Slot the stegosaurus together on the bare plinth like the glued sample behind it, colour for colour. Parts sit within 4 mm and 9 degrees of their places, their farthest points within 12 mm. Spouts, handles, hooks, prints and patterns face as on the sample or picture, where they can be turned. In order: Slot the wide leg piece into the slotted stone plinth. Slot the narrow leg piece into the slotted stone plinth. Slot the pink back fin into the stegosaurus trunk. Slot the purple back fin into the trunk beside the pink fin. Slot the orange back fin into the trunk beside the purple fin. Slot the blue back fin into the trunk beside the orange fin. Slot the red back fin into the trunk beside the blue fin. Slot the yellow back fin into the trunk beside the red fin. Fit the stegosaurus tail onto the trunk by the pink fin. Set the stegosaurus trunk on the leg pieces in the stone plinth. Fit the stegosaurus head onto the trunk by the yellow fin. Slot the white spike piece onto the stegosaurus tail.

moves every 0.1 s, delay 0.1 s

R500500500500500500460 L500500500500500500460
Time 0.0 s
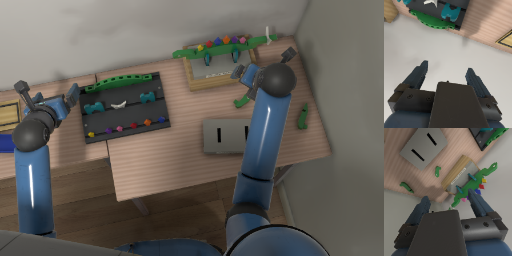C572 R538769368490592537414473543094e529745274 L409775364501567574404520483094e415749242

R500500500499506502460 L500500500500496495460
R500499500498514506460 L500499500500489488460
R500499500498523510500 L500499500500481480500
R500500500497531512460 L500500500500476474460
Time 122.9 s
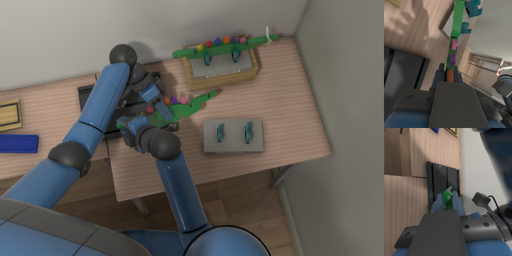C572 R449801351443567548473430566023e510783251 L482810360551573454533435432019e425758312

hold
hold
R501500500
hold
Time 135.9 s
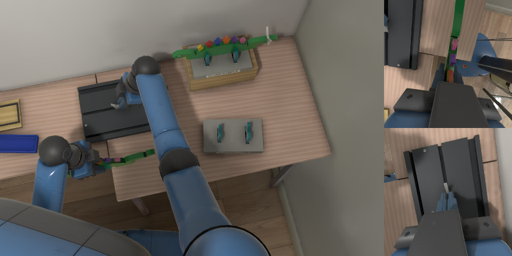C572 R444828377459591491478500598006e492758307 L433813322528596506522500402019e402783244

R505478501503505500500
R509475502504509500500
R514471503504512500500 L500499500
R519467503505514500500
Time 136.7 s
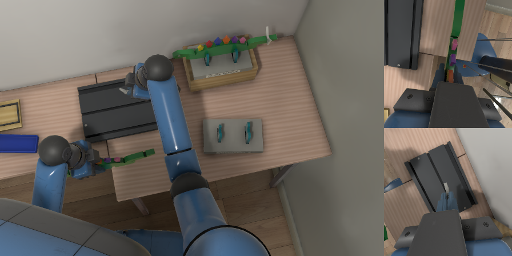C572 R457802379461590517512486598006e500770293 L433813322528596506522500402019e402783244

R533465501506516501500 L511498503500501501500
R534466500506516502500 L522498506
R537467500505517503500 L533497509500502500500
R540468499504517503500 L541495512500503499500
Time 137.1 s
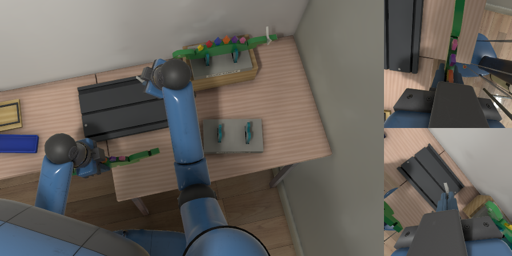C572 R469788379464587534534479592006e504773289 L438813324527596506521500402019e402783247

R541470497504516503500 L547494514500503499500
R543472496504516503500 L550494515500503500500
R545475494502516503500 L551493515500503500500
R547478493501516504500 L552493515500503499500
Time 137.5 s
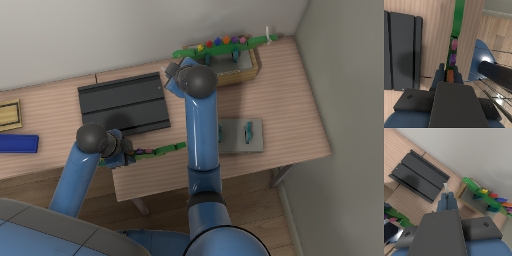C572 R491773378471582549560476576006e511775287 L461811331528596505516500401019e410782264

R548483491501516504500 L552493515501503499500
R548487490501515504500 L551493515501503499500
R549490488500515504500 L551493514500503500500
R550495486498515504500 L551494515500503500500
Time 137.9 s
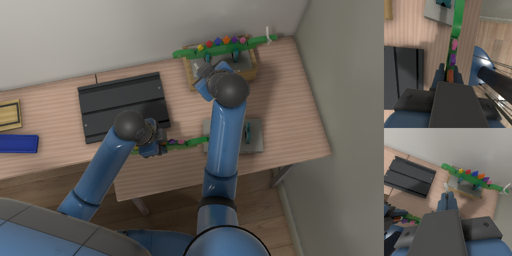C572 R509766374478580555576479561006e516775285 L481808336528596504512500401019e419779274

R550501485497514504500 L551494515500503499500
R549505485497514504500 L551494515500503499500
R548509483496514504500 L552495516501503500500
R547514482495514504500 L551496516501503500500
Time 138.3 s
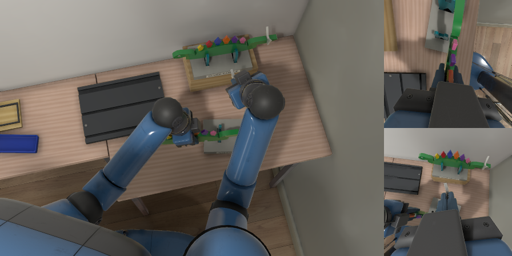C572 R532766368485581557589486544006e523776282 L504806343528596502507500400019e434771286

R545519481494514503500 L548497515500502499500
R542523480494514503500 L545499514500502499500
R539527480493514503500 L537502512501502499500
R536530480493514502500 L527505508501502500500
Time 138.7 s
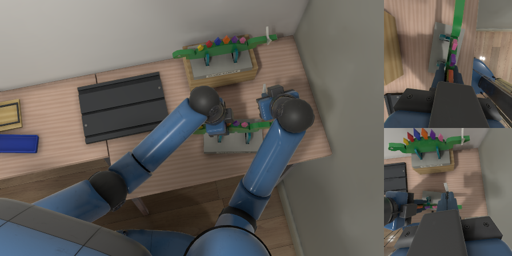C572 R554776358492585551598496522006e528777275 L528806350528596501503500400019e453755297

R530530482494512501500 L515510505
R523528485494510501500 L507513503
R515523489496507501500 L502509502500500499500
R508519493497505500500 L499502501
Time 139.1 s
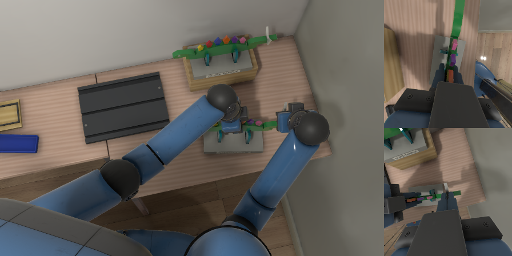C572 R566788352498589545600500506006e528779271 L534810352528596501502501400019e457750299

R503511497
hold
R499499500500500500500
hold
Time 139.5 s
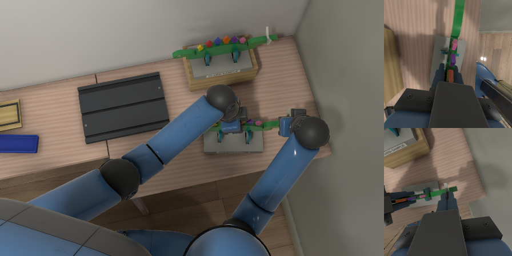C572 R568793350499591542600500502006e527779269 L534811352529596501502500400019e457750299

R500500500
R500502500 L500500500
R500504500500499500500 L501502500
R500505500 L501503499
R500505500 L500503499
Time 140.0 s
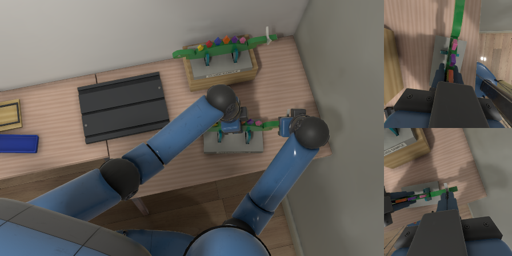C572 R568794350499591542600500503006e527779269 L534811352529596501502500400019e457749299

R500505500500499500500 L500504500
R500505500 L500504500
R500505500500499500500 L499504500
R500505500 L499504500
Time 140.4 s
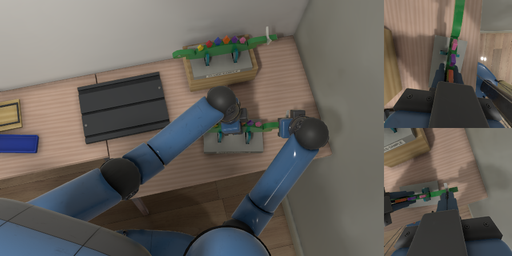C572 R568797350498591542600500504006e526779268 L535813352529596501502500400019e457749299

R500505500501499500500 L499506500
R500506500 L500508500
R500506501500499500500 L499510500
R500506502 L499511500
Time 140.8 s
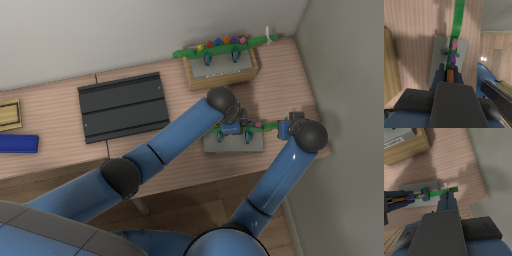C572 R568799350498590543600500505006e526780267 L535814352529596501502501400019e458748300

R500506502500499500500 L499511500
R500506501500499500500 L499511500
R501505501500499500500 L499510500
R501506501500499500500 L499511500
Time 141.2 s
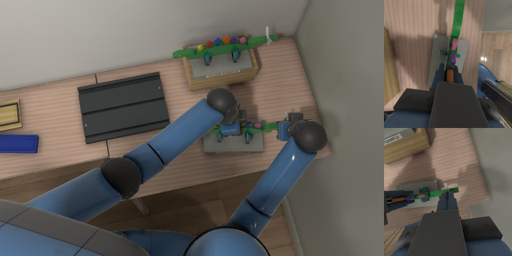C572 R568802350497590543600500506005e525780267 L535816352529596501502501400019e458748300

R501506501500499500500 L499513500
R501507502 L499515500
R501507502500499500500 L501512500
R501505501 L499510499
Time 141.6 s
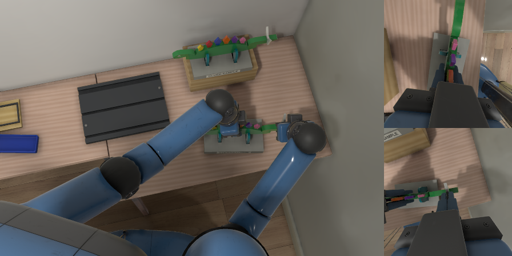C572 R568804351497590543600500508005e525780266 L535819352530595501501501400019e458748300

L499508499
hold
R500501501
hold
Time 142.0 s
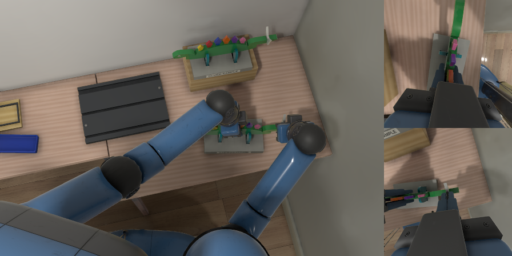C572 R568805350497590543600500508005e525780266 L535819352530595501501501400019e458747301

hold
L498508499
R502501502
hold
hold
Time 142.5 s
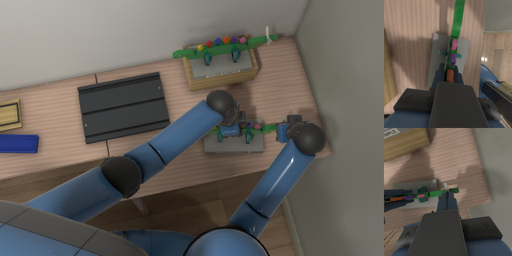C572 R568805351497590543600500508005e525780266 L535819352530596501501501400019e458747300

hold
R501502501
R501504502
R501506502
R501507501
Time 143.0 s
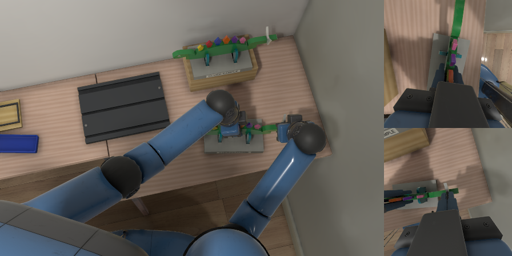C572 R568806351497590543600500508005e525780266 L535819352530596501501501400019e458747300

R501508500
R501508501
R500508501
R500509501
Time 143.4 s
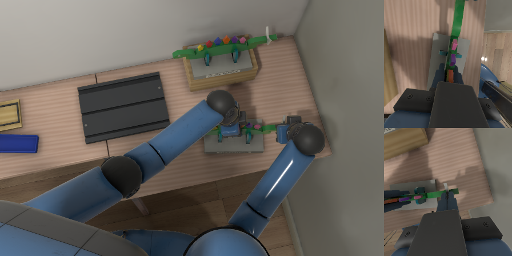C572 R568809351497590543600500508005e524780265 L535819352529596501501501400019e459747301

R500510501
R500509501
R500506501
hold
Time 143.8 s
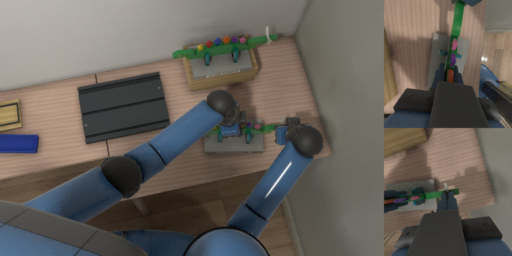C572 R568812351497590543600499508005e524781265 L535819352529596501502501400019e459747301

hold
R500502501
R500500501499500500515
hold
R500499501
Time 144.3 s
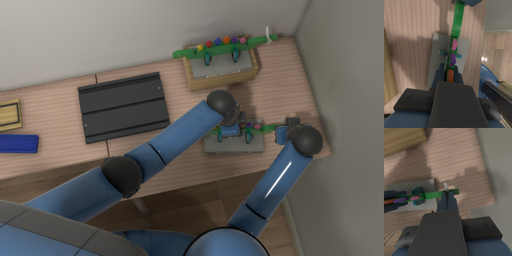C572 R568812351497590543600499508012e524781265 L535819352529596501502501400019e458747300

hold
R501500501
hold
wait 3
R500494501 L499505499
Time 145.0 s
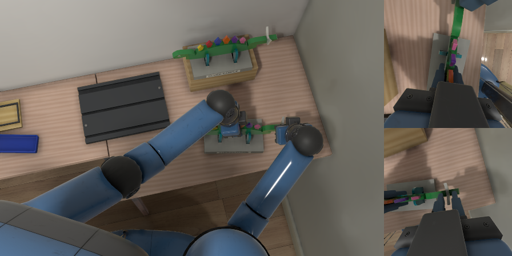C572 R568812351497590543600499508020e524781265 L535819352529596501502501400019e458747301

R500487501 L499503499500501500521
R501483501
R500480500 L499501499
R500480499 L499496499
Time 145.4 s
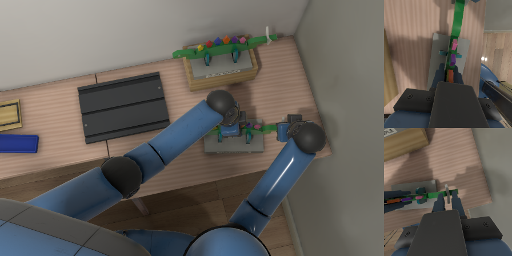C572 R569804351497590543600499508020e525780267 L535819352529596501501501400019e458748300

R500481498 L499488499
R500481496 L500477500500500500500
R500482496 L500470500
R500484496 L500466500
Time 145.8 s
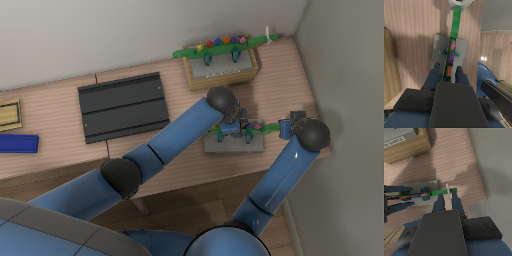C572 R569797350497590543600499508020e527780268 L535812352529596501501501400040e457749299

R500487496 L500465500
R501489496 L500470500
R501491497 L500477500
R500494498 L500488500
